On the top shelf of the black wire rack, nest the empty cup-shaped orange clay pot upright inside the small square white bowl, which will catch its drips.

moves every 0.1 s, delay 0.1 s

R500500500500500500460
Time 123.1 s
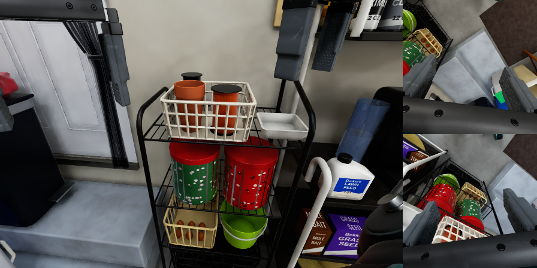C529 R535511319500600500421500438094e594481283 L464517298500600500421500438094e422476239

R497501504501500501460e500502506
R492501511502500502460e499504515
R485503522504500503460e494502519
R478504532506501504460e489497517
R474505539508501506500e486496519
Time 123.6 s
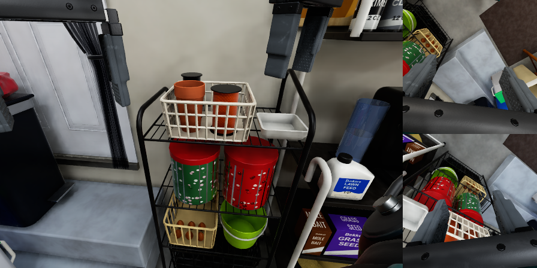C529 R528512328496600506421500439056e591481291 L464517298500600500421500438094e422476239

R472505542509501507500e487501525
R470505544510501507500e486501525
R469506545510501508500e484498519
R469506544511501509500
R470505544512501509500
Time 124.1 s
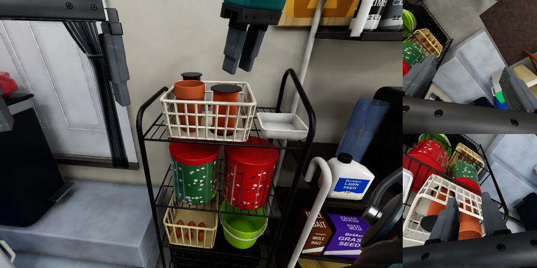C529 R512515352483596523420500440034e583480302 L464517298500600500421500438094e422476239

R470505544513501509500e487506522
R470506544512501509500e487507522
R471508544509501507500e481502519
R471509542507501505500e475501520
R472510540506501504500e476507523
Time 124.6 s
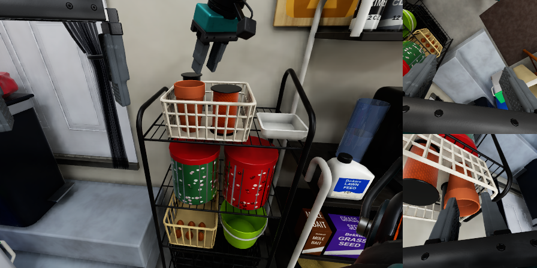C529 R496520376472587540418500442034e573482313 L464517298500600500421500438094e422476239

R474511538506500504500e477508521
R480510531505500504500e482505515
R486507520504500503500e488503509
R492503511503500502500
hold
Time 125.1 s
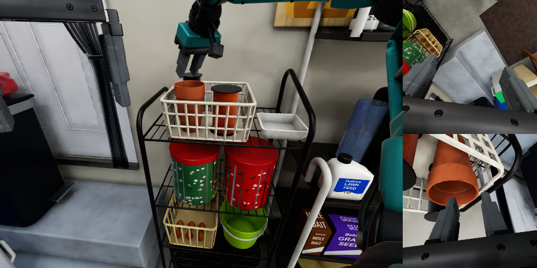C529 R487524390467582547418500443034e564484321 L464518298500600500421500438094e422476239

hold
R499500500
R495504503e497505505
R491510507e493509510
R488519512e489509511
R486526514e485508511
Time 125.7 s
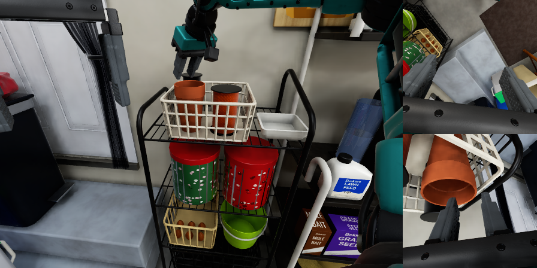C529 R485526392467582547418500443034e562486323 L464517298500600500421500438094e422476239

R487528513e486508510
R491526511e490508509
R495519507
R497512504
R498506502
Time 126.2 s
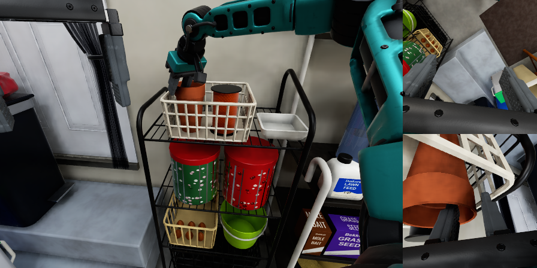C529 R479540398467582547418500443034e555491328 L464518298500600500421500438094e422476239

hold
hold
hold
R500500500500500500466
hold
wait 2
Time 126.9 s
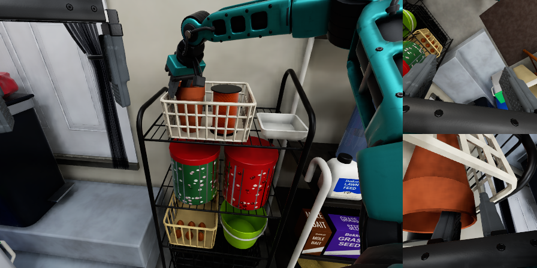C529 R478541399467582547418500443021e555491329 L464518298500600500421500438094e422476239

hold
hold
hold
hold
R501491500e502502500
R501481500e502503501
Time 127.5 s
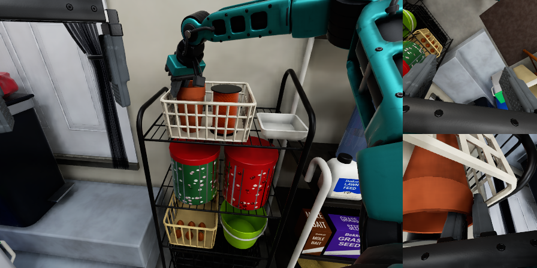C529 R478541398467582547418500443014e555491329 L464518298500600500421500438094e422476239

R500466500e499497498
R499454499e494491496
R499447499e492492497
R500446500e489491496
R502446500e486491496
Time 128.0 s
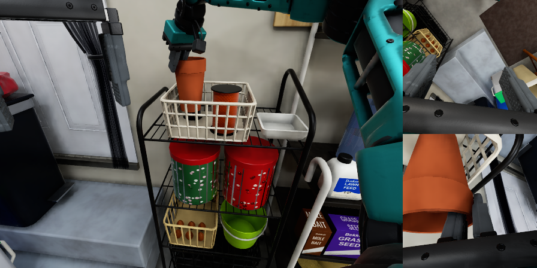C529 R479517399467582546418499443014e552488327 L464517298500600500421500438094e422476239

R506447500e486492496
R517457500501503500500e495492494
R530470501501507500500
R544484502501510500500
R552496502501512500500
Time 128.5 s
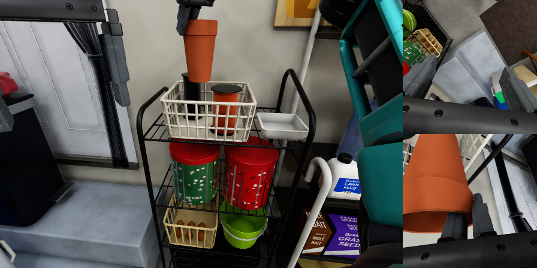C529 R492497399471582550413500451014e554484324 L464517298500600500421500438094e422476239

R554502502500512500500
R554503502500512499500
R554503502500511499500
R554502501500511499500
R555502501500512499500
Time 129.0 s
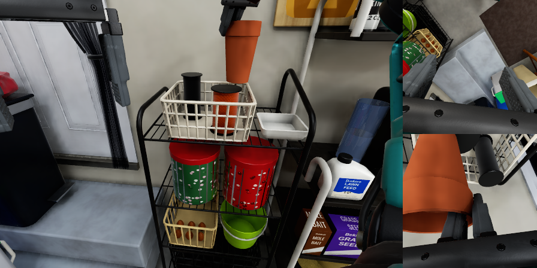C529 R522499400483582555404500471014e572488320 L464517298500600500421500438094e422476239

R554503502500512500500
R550509503500513500500
R545516503500515499500
R537528503500512499500
R529538501500507499500
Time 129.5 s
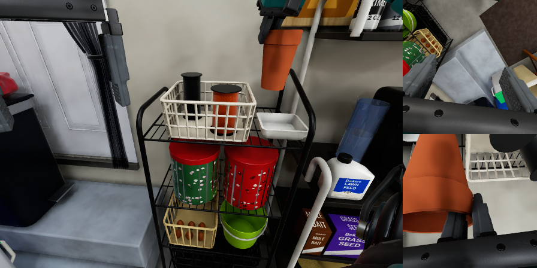C529 R546505402496582557400500494014e583494317 L464517298500600500421500438094e422476239

R519544501500505499500e521535501
R510542501500505500500e515532502
R503533500500504500500e509523502
R501520499500502499500
R500509499499501499500
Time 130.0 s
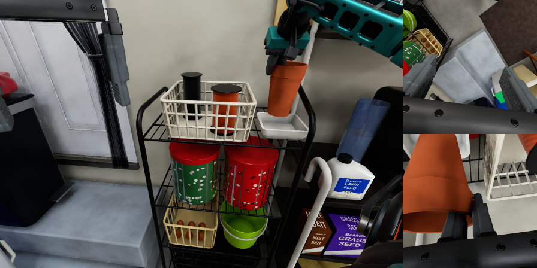C529 R553528402501582558400500503014e594512317 L464518298500600500421500438094e422476239

hold
hold
hold
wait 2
R500505499
R500513500
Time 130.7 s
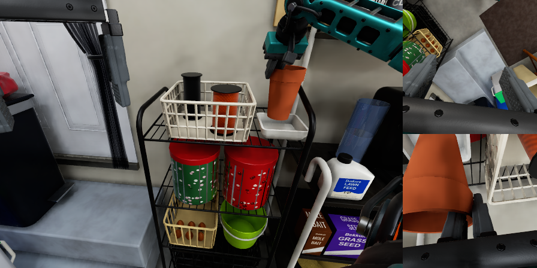C529 R553528402501582557400499503014e594512317 L464518298500600500421500438094e422476239

R500521500500500499500
R500525499
R500520499
R500512499
R500506499
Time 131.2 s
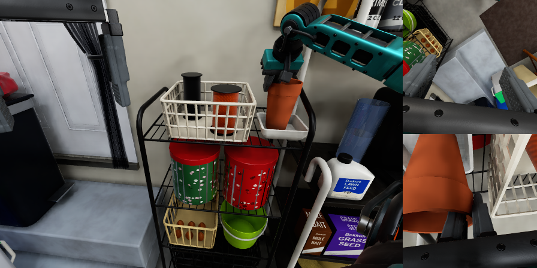C529 R553540403502582557400500503014e596520317 L464518298500600500421500438094e422476239

R500504499
hold
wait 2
R500502500500500500520
hold
hold
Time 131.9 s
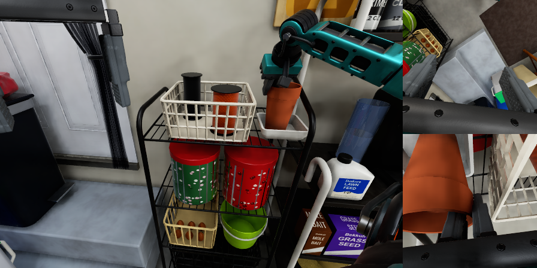C529 R553541403502582557400500503014e596521317 L464518298500600500421500438094e422476239

hold
hold
hold
R500496498
R500489495
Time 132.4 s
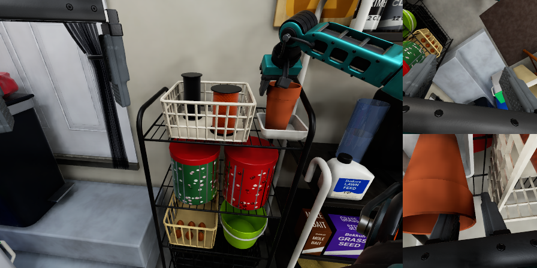C529 R553542402502582557400500503034e596521317 L464518298500600500421500438094e422476239

R500478489
R500468483
R499463479
R499463476
R499470478
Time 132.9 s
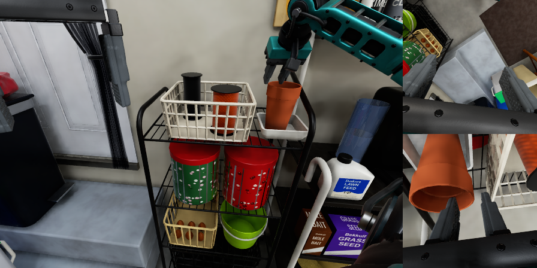C529 R553527394502582558400500503034e597517316 L464518298500600500421500438094e422477239

R500479484
R500489491
R500496497
hold
R500500500
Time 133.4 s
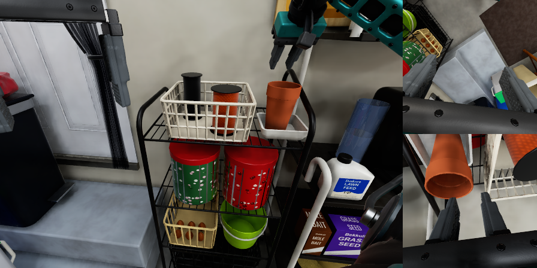C529 R553519388502582558400500503034e597515315 L464518298500600500421500438094e422476239

hold
hold
hold
hold
hold
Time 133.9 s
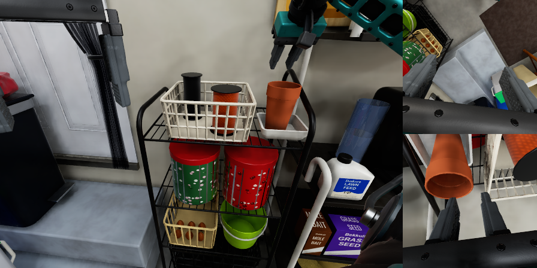C529 R553519388502582557400500503034e597514315 L464518298500600500421500438094e422476239

hold
hold
hold
hold
hold
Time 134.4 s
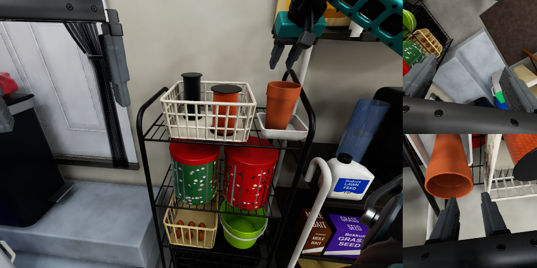C529 R553519388502582557400500503034e597514315 L464518298500600500421500438094e422476239

done
